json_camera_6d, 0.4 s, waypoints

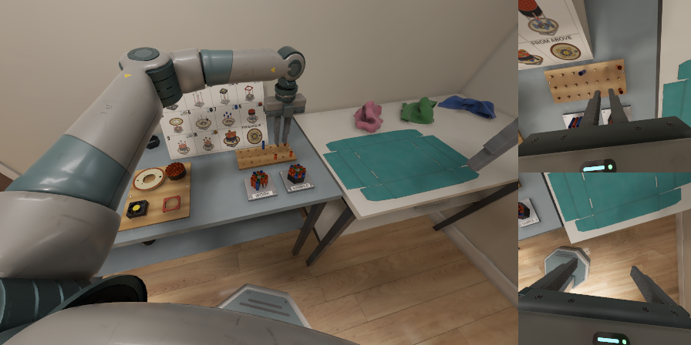R 499 -9 333, 0 66 75, 98 14 -12, 128. L 82 -124 664, 0 67 74, 97 -17 15, 20. Base. Head 11 49. Camera 511, 0 -66 -75
{"right": {"position": [0.499, -0.009, 0.333], "rotation": [0.187, -0.740, 0.646, 0.982, 0.141, -0.124], "gripper": 0.128}, "left": {"position": [0.082, -0.124, 0.664], "rotation": [-0.229, -0.724, 0.651, 0.973, -0.172, 0.151], "gripper": 0.020}, "base": [0.000, 0.000, 0.000], "head": [0.189, 0.851]}

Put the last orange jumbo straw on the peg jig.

{"right": {"position": [0.499, -0.009, 0.333], "rotation": [0.187, -0.740, 0.646, 0.982, 0.141, -0.124], "gripper": 0.128}, "left": {"position": [0.114, -0.153, 0.726], "rotation": [-0.229, -0.731, 0.643, 0.973, -0.174, 0.149], "gripper": 0.020}, "base": [0.000, 0.000, 0.000], "head": [0.188, 0.851]}
